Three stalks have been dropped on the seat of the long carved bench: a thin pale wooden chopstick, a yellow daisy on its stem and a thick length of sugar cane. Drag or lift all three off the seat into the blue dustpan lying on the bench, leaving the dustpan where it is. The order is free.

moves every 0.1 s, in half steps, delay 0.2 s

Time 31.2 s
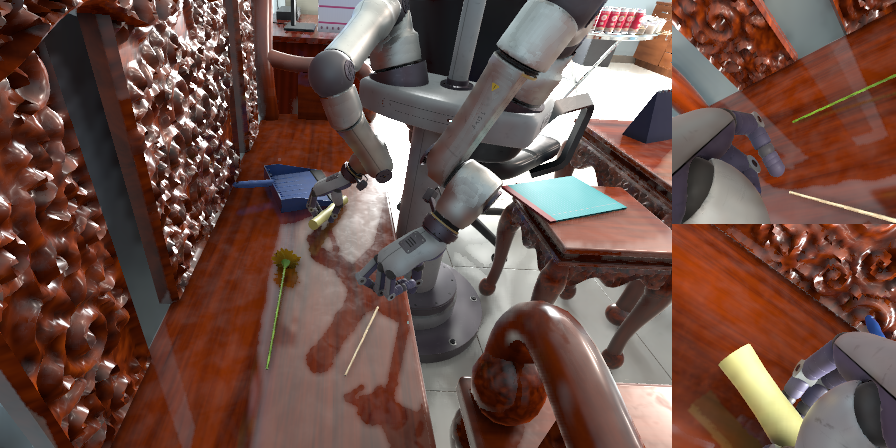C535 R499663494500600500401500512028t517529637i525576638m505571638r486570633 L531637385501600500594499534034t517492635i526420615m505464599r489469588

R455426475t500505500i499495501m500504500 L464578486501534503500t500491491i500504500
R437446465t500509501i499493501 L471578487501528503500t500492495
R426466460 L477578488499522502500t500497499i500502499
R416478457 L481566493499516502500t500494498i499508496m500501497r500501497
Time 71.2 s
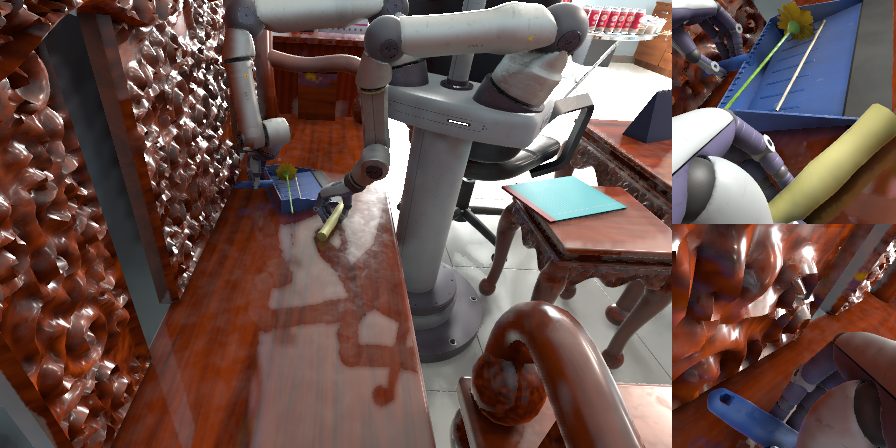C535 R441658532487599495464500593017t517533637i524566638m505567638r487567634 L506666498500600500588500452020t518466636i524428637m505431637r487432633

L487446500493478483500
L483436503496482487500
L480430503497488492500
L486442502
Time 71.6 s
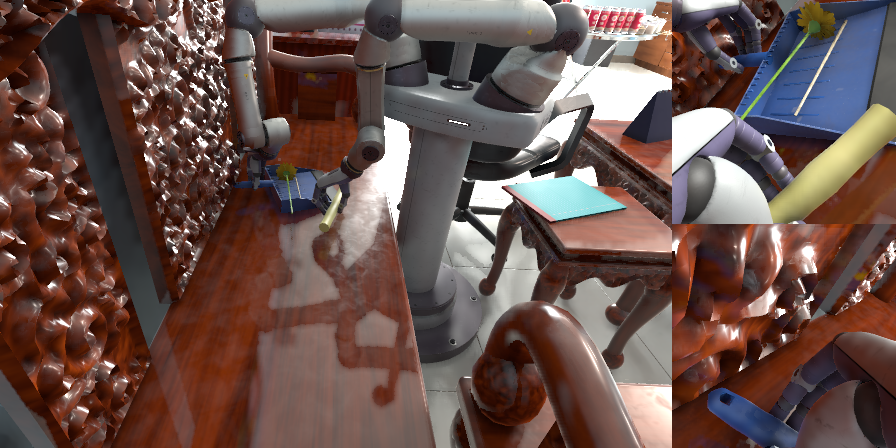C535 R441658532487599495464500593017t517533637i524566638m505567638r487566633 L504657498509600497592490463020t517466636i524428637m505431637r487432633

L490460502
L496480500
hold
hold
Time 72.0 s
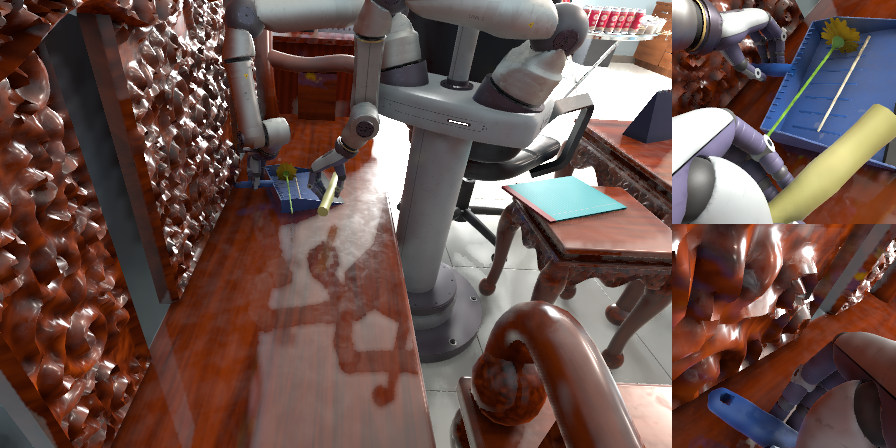C535 R441658532487599495464500593017t517533637i524566638m506567638r487566633 L501645498513599496594487468020t517466636i524428637m506431637r487432633

hold
R501500498
R502500496500504500500
R504500493500508500500
R505500489500510500500
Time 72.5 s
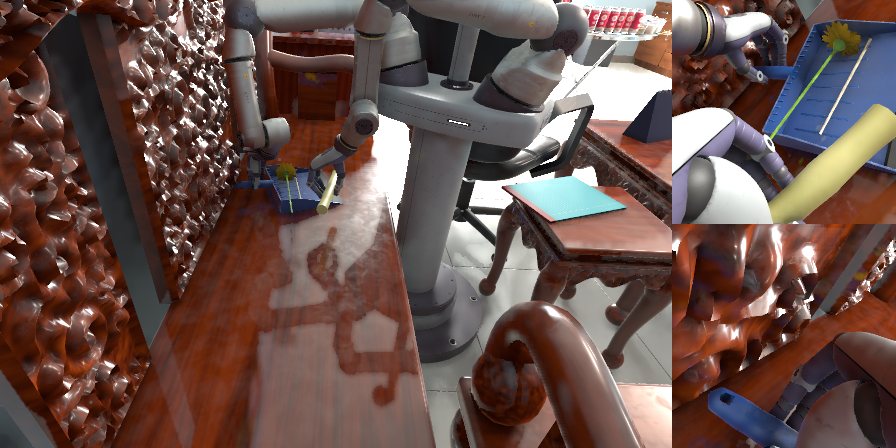C535 R441658531487599495465500594017t517533637i524566638m506567638r487566633 L501644498513599496594487468020t517466636i524428637m506431637r487432633

R506500485500512500500
R506500483500514500500
R509500482498518499500
R510500480498520499500
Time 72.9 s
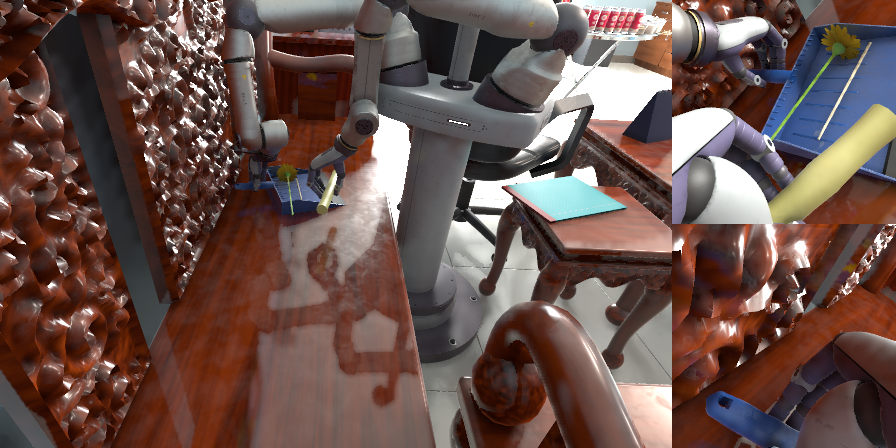C535 R442658529486599497472499596017t516533637i524566638m505567638r487568634 L501644498513599496594487468020t517466636i524428637m505431637r487432633

R511500479500520500500
R512500477500522500500
R515500476498522499500
R515500476498522499500
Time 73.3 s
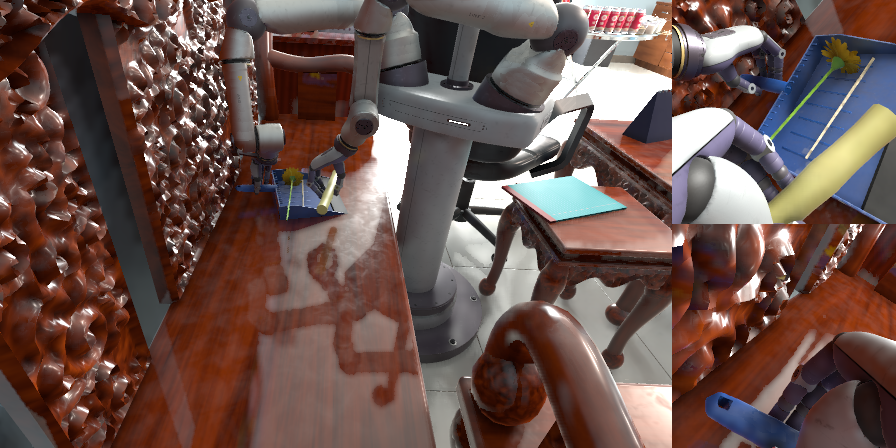C535 R444658525486599499486499599017t515533637i524565638m505567638r487568634 L501644498513599496594487468020t517466636i524428637m505431637r487432633

R516500477500522500500 Lt498484495
R515500479500524500500
R515500479498522499500
R515502479498520499500
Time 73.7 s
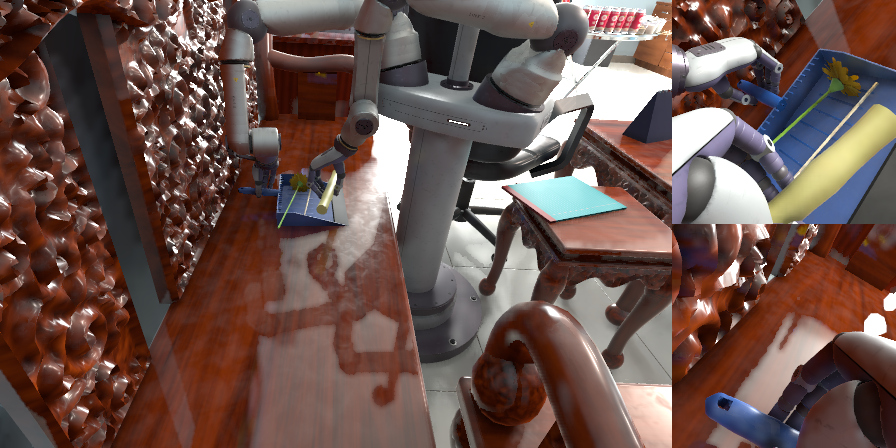C535 R447658520486599501502499600017t515533637i524565638m505567638r487568634 L501644498513599496594487468020t517466636i524428637m506431637r487431634

R516502481500518500500
R515500483500516500500 Li500508498m500507497
R512500486498514499500t504520494i499489496m500494498r500495498
R508502488498512499500
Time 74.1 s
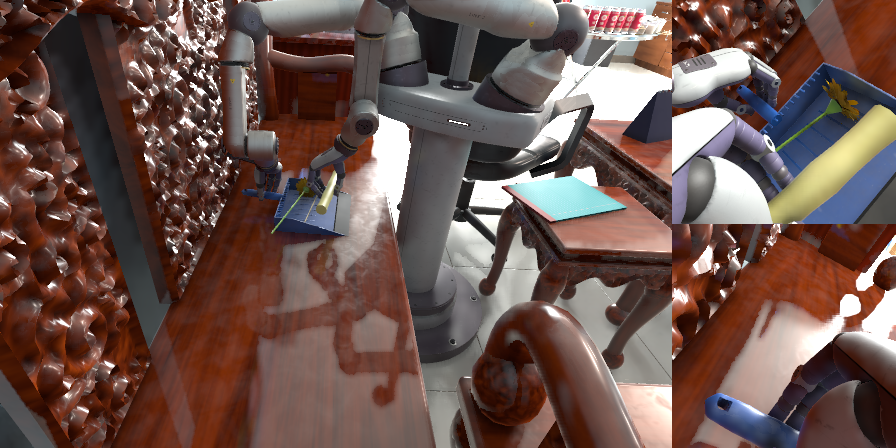C535 R451658516486599503516499599017t515533637i524565638m505567638r487568634 L501644498513599496594487468020t516466636i524428637m506431638r487431634

R506502492500510500500
R505500494500506500500
hold
hold
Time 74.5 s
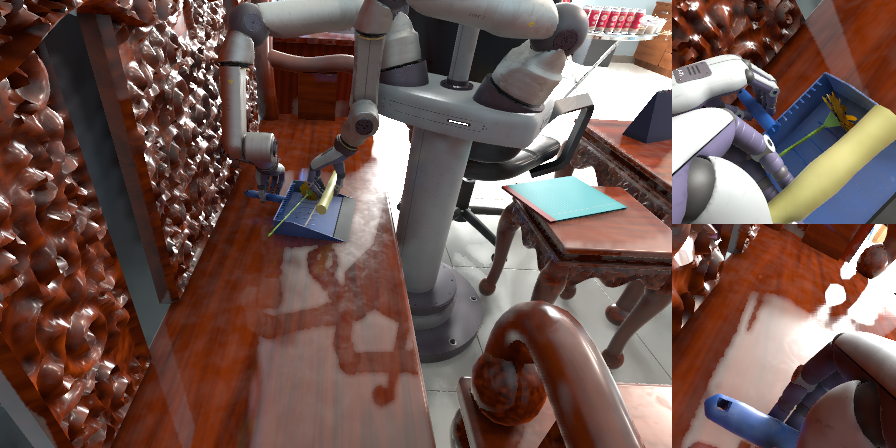C535 R452658514486599504524499597017t515533637i524565638m505567638r487569634 L501644498513599496594487468020t516466636i524428637m505431637r487431634

hold
R500500500500504500500t505520494r500496498
R500500500500508500500
R498502499500512500500
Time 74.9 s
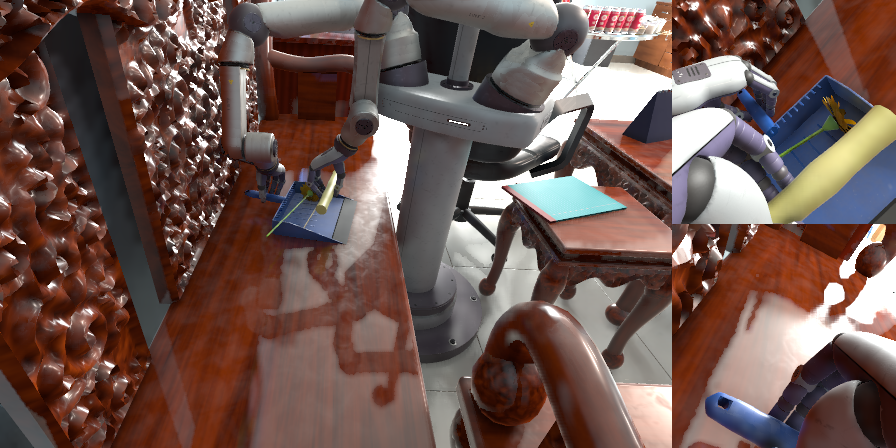C535 R453658514486599504524500597017t515533637i524565638m505567638r487568634 L501644498513599496594487468020t516466636i524428637m505431637r487431634

R498502499500514500500
R498500499500514500500
R500500500500510500500
hold
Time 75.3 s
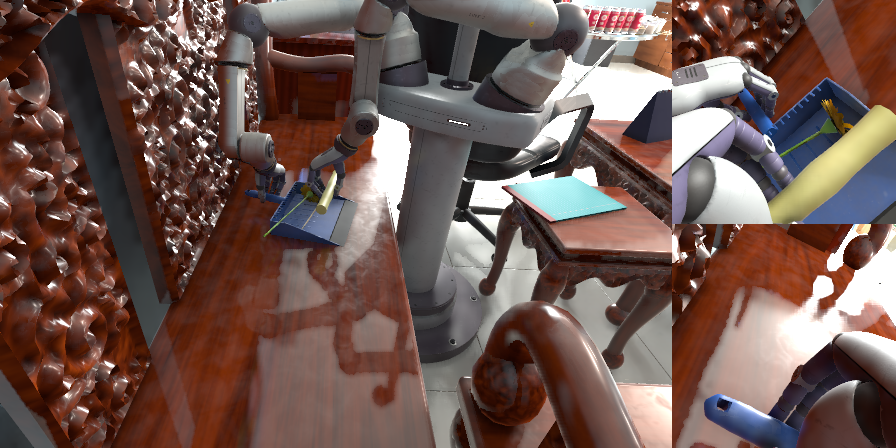C535 R453658513487599505532499595017t515533637i524565638m506567638r487569633 L501644498513599496594487468020t516466636i524428637m505431637r487431634

hold
L498518499500502500500
L496538498501504503500
Rt506520494i499488496r500497499 L496562498502506505500
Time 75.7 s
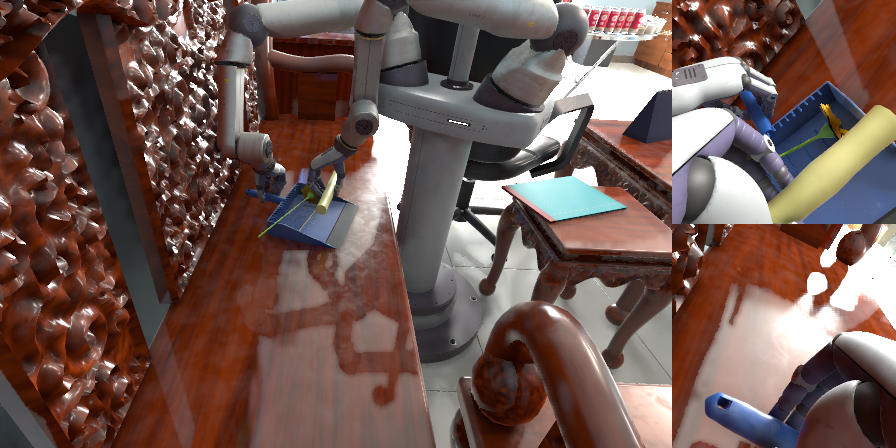C535 R453658513487599505534499594017t516533637i524565638m506567638r487569633 L500644498513599496594487468020t516466636i524428637m506431637r487431634

L496578500501506507500
L498572499502504505500
L498554499
L500536500501502503500
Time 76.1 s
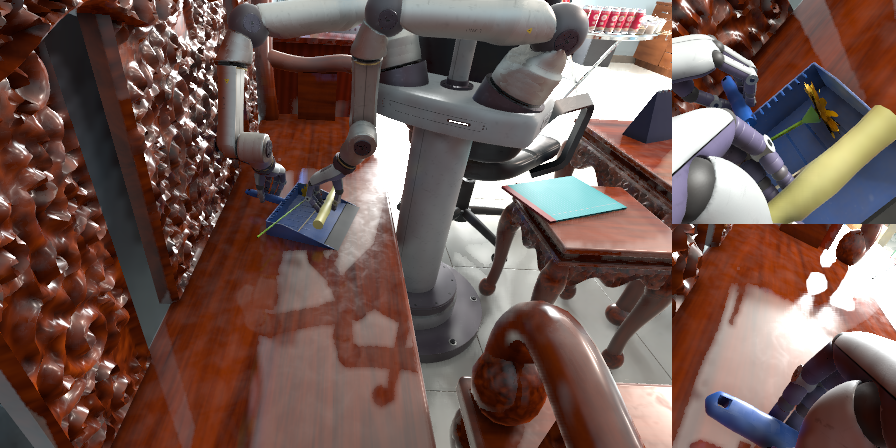C535 R453658513487599505535499594017t516533637i524565638m505567638r487568633 L500658498509599496593490464020t516466636i524428637m505431637r487431634

L500524500
L500512500
L500504500
hold
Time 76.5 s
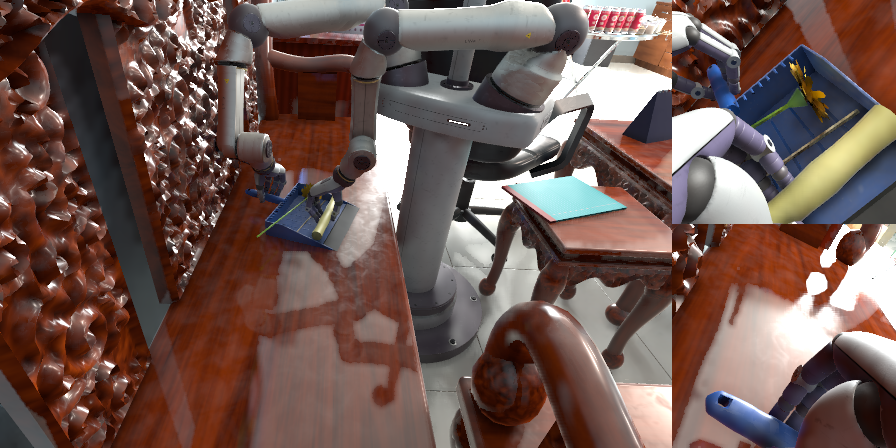C535 R453658513487599505535499594017t517533637i524565638m505567638r487568633 L500666498508600497592492463020t516466636i524428637m505431637r487431634

hold
Rt502510498i499494498m500497499r500499500 Lt500492498i500503499m500503499r500502499
Rt501500500i500499500m500501500r500501500 L500500500t501500500i500499500m500499500r500501500
R498498499t500499500i500501500 Lt500501500r500499500
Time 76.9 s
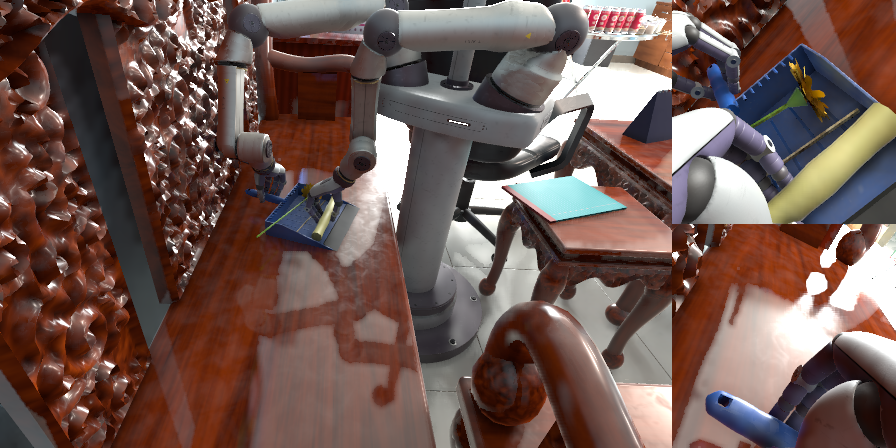C535 R453658513487599506535499594017t517533637i524565638m505567638r487568633 L499666498508600497592492463019t516466636i524428637m505431637r487431634

Rt500499500i500502500m500502500r500502500 L500498500t500501500i500498500m500498500r500498500
Rt500499500i500502500m500502500r500502500 Lt499501500i500498500m500497500r500497500
R500498500t500498500i500503500m500503500r500503500 L500496500t500502500i500497500m500497500r500497500
R502492501t500492500i501510500m500509500r499509500 L500488500t500510500i501490501m500489500r499489500
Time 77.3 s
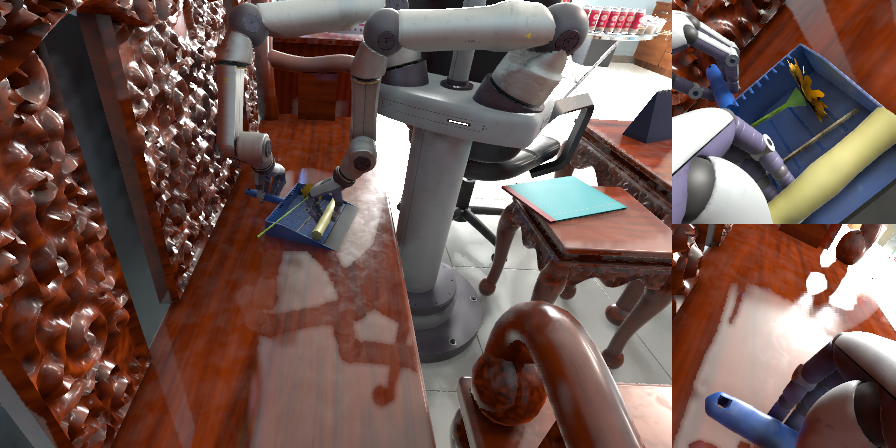C535 R452658513487599505535499594022t516530637i524568638m505569638r487570633 L500666498508600497592492463024t517468637i525426637m506429637r486430634

R502480501t500488500i501514500m500514500r499512501 L500474500t500511500m500488500
R500464500t500491500i501512500r499510501 L501454498t500507500m500493500
R501450498 L502436492i500499500m500499500
R508432497 L506426471i500502500
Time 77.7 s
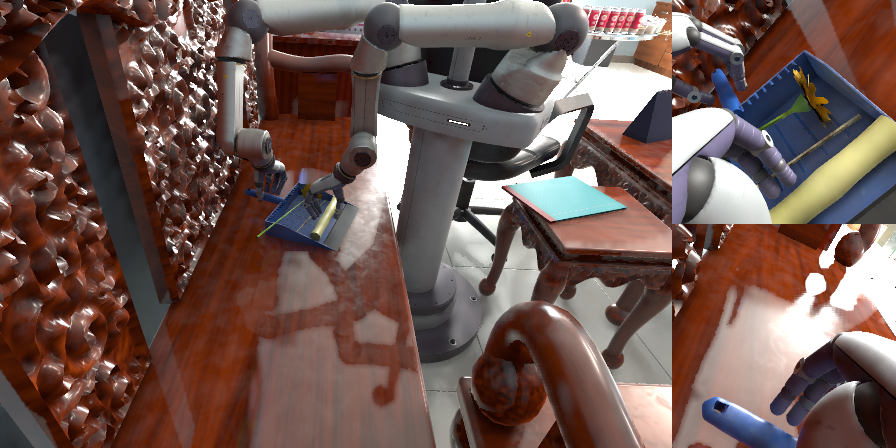C535 R453655513487599505535500594042t516521637i525580638m506581638r486580634 L500662498508600497592492463044t516478637i525417638m505417637r486419634

R518420496r500501500 L509422446
R527422496500502500500 L513430426
R530430493 L514438415
R525448495 L514448415
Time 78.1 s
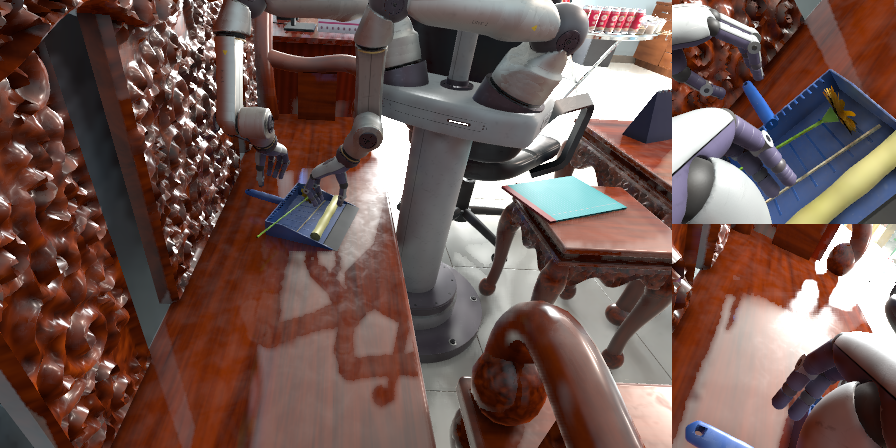C535 R455640513486599505535500594049t516519637i525583638m506584638r485584634 L501646490507600497592492463044t516479637i525418638m505418637r485418634

R516466495 L513452421
R508484497 L511462438
L508476459
L501488480
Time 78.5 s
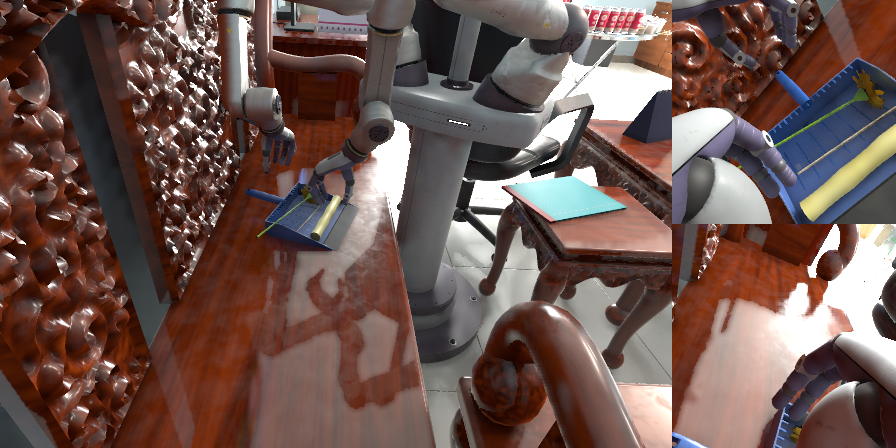C535 R460630512486599505536500593049t516519637i525583638m505584638r485584634 L504634472507600497592492463044t516479637i525418638m506418637r485418634

L501496494
R499500502
hold
R500500500
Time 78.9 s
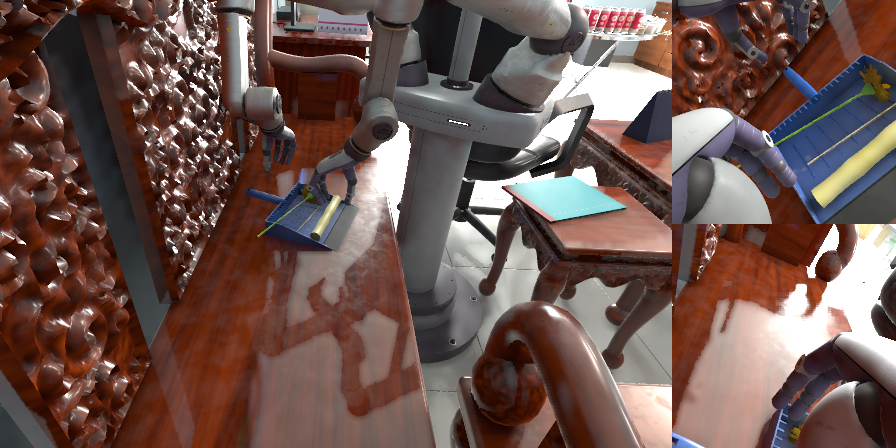C535 R460630512487599505536500593049t516519637i525583638m505584638r485584634 L505632468508600497592492463044t516479637i525418638m506418637r485418634

hold
hold
hold
hold
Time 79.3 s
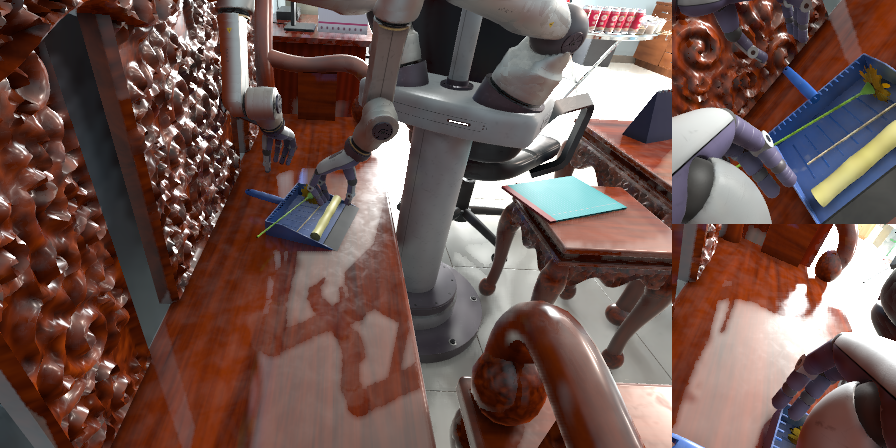C535 R460630512487599505536500593049t516519637i525583638m505584638r485584634 L505632468508600497592492463044t516479637i525418638m505418637r485418634

hold
hold
hold
hold
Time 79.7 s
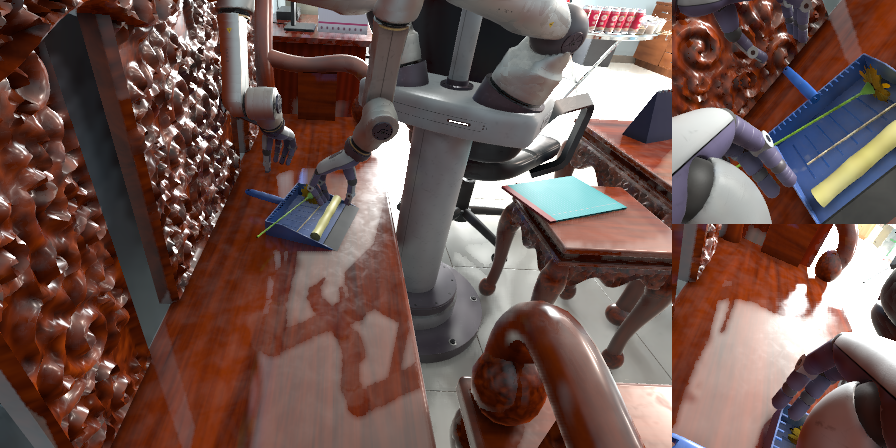C535 R460630512487599505536500593049t516519637i525583638m506584638r485584634 L505632469508600497592492463044t516479637i525418638m505418637r485418634

done
